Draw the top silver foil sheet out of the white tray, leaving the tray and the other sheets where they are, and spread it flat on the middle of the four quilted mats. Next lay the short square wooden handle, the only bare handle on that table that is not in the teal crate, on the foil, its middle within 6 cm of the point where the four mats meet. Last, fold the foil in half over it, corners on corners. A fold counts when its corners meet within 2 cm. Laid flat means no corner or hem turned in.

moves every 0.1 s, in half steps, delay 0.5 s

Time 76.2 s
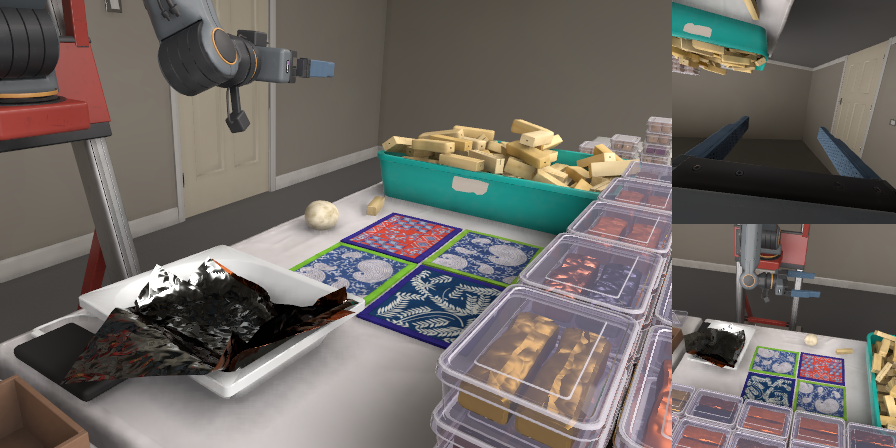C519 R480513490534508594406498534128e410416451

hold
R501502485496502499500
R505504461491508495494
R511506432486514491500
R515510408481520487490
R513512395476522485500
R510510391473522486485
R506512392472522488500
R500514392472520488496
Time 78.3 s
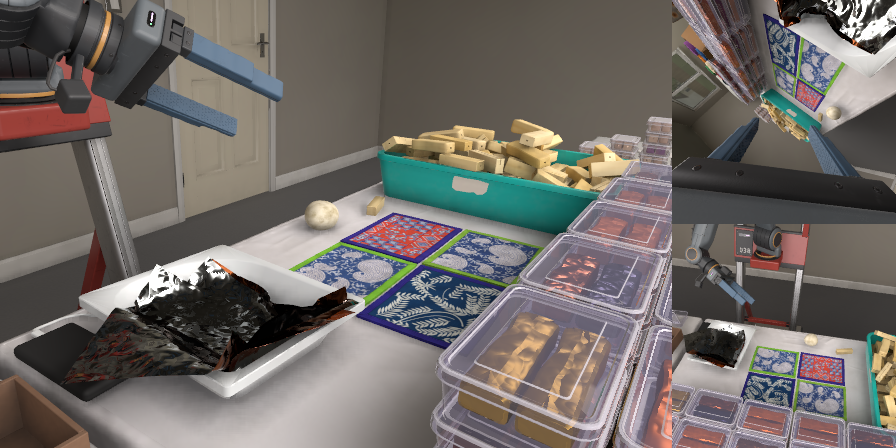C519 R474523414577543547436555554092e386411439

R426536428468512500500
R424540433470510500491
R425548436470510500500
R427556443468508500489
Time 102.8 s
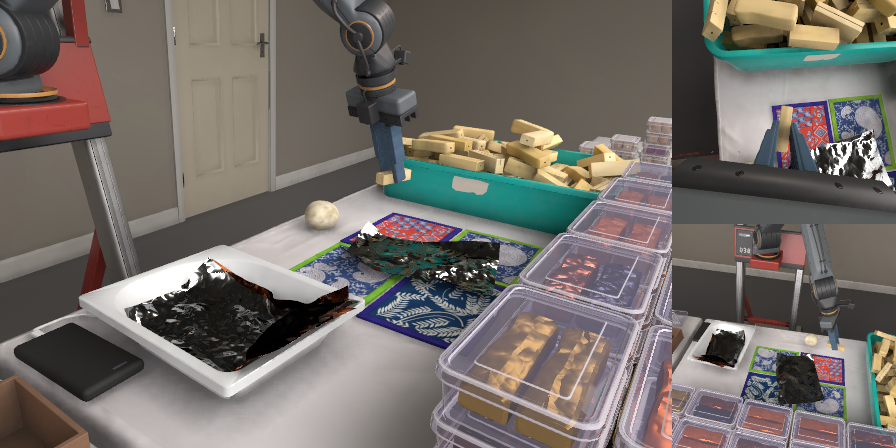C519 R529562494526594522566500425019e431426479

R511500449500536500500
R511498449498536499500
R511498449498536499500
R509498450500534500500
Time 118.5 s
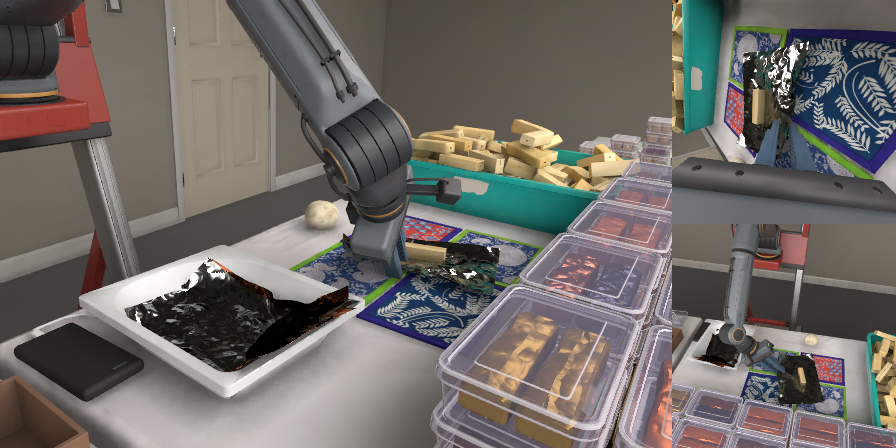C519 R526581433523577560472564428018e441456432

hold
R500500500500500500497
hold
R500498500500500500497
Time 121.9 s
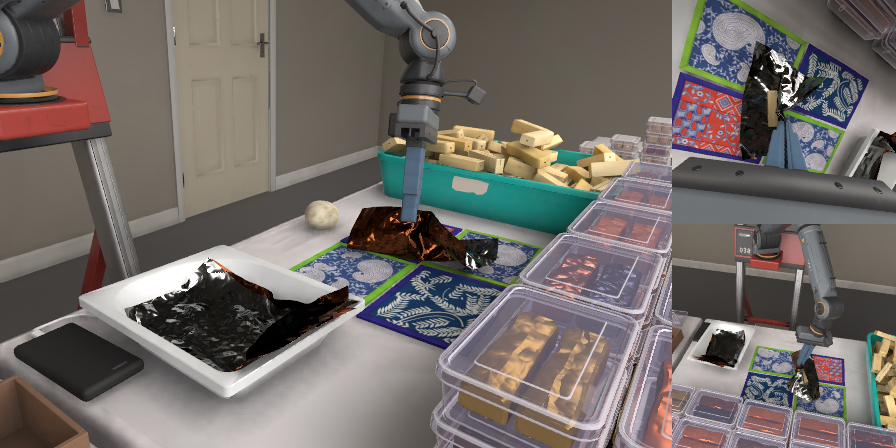C519 R532568452496596471470471409002e446442476

R506510519471498509500
R504506514479498505500
R502502507
R499502502497500501500
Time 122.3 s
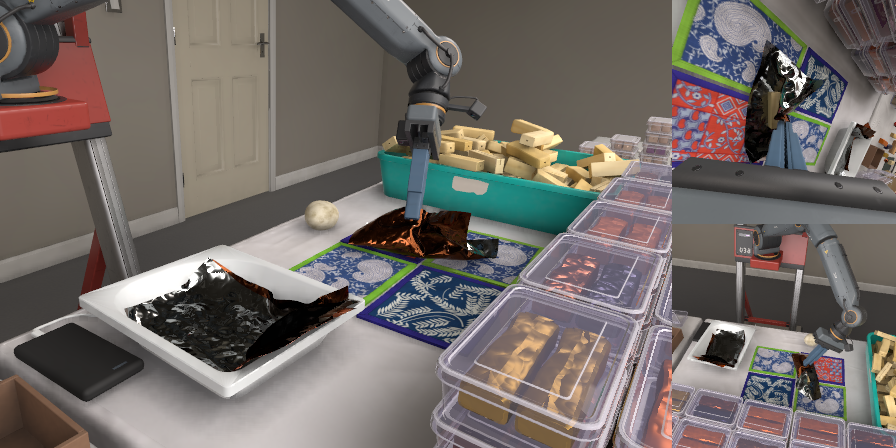C519 R534570458488584446475445420002e453453488

hold
hold
hold
hold
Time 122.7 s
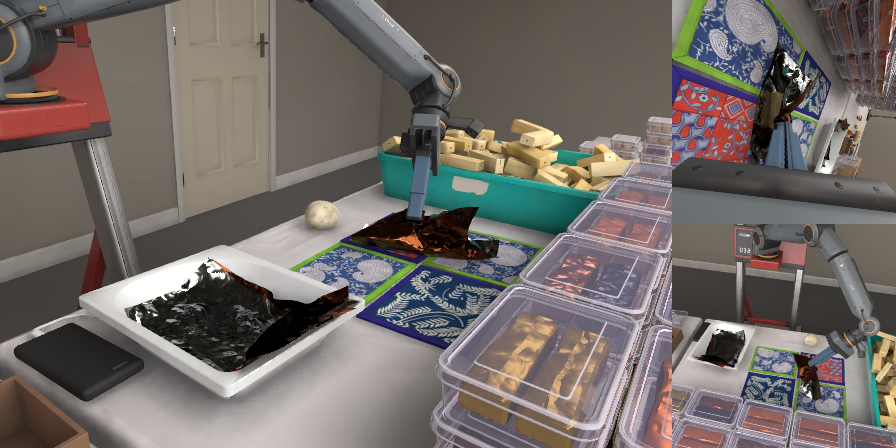C519 R536571462484569429480428434002e458466497

R500500500501496504500
R499500502502490511500
R499500504504484518500
R498500506505480521500
R498500506505478523500
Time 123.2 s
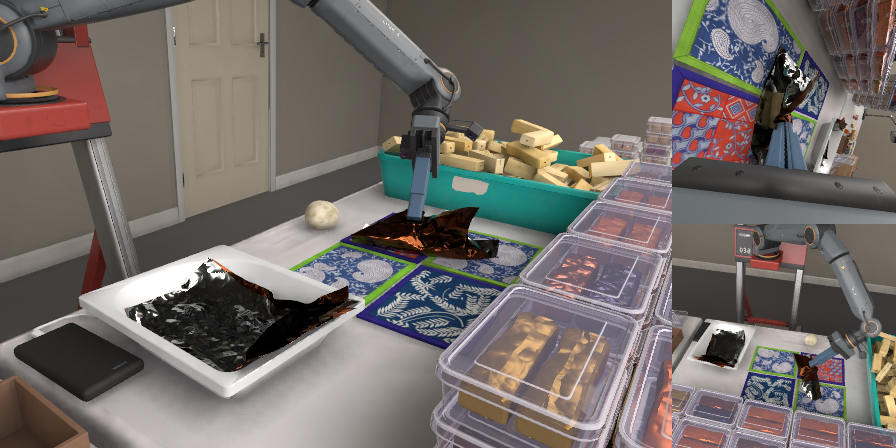C519 R535572462484568428481427435002e458467498

R498498506505478523500
R498500506506482519500
R499500504504488512500
R499500502502494507500
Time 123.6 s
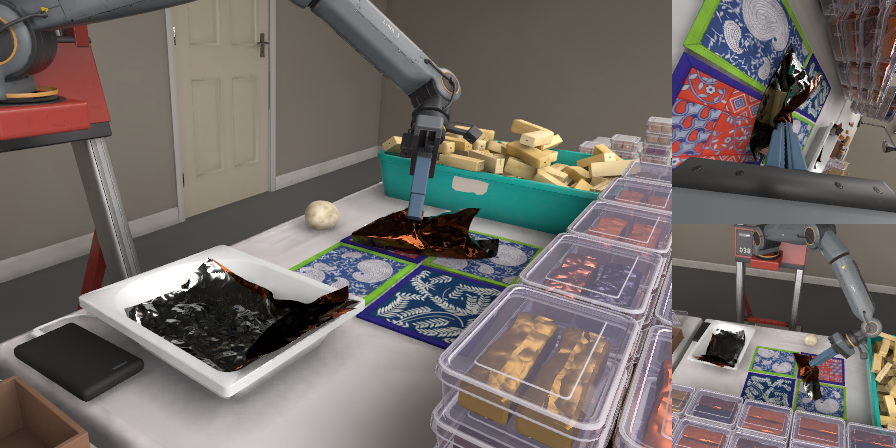C519 R535572463484568428495427432002e459467498

hold
hold
hold
R500500500501504503500
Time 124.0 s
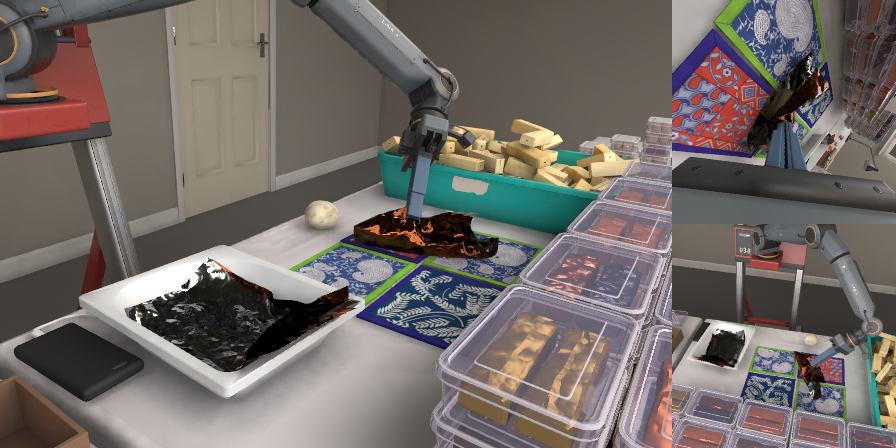C519 R535572464484568429516430430002e458467498

R500500500502510505500
R497500501504518508500
R497500501505522510500
R499500502504524512500
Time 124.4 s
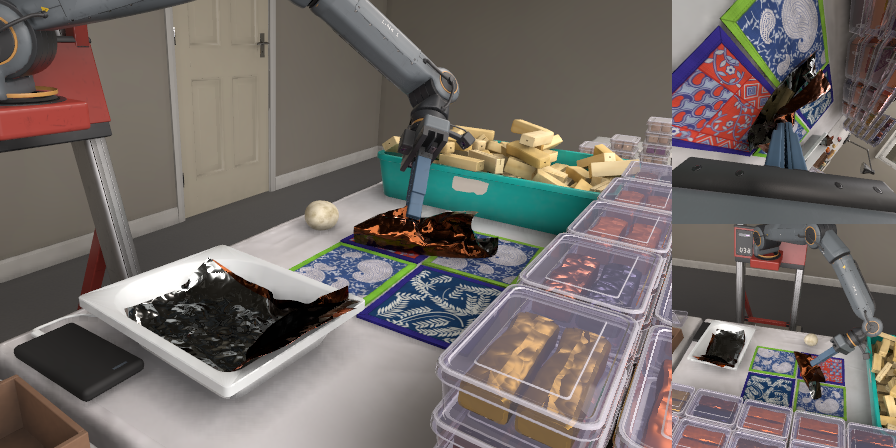C519 R535572464483568429518431430002e458467499

R499500502504524512500
R499500504504518508500
R497500501502512505500
R498500499501506504500
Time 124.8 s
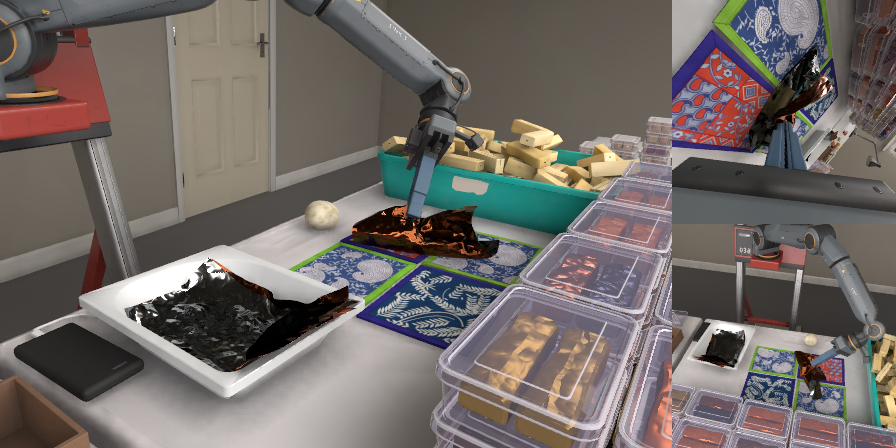C519 R535572465474569432514433427002e460472497

hold
hold
hold
hold
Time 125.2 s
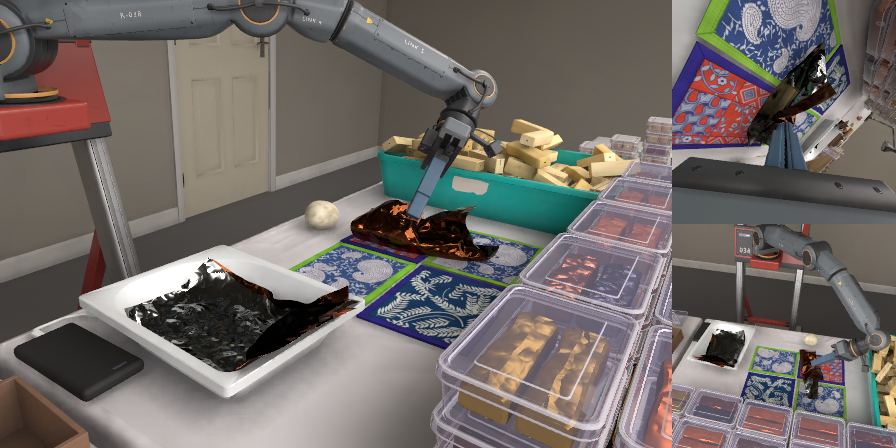C519 R534571465459568440507437423002e465487495

hold
R501504503499502496500
R501508503498502493500
R503514503497500490500
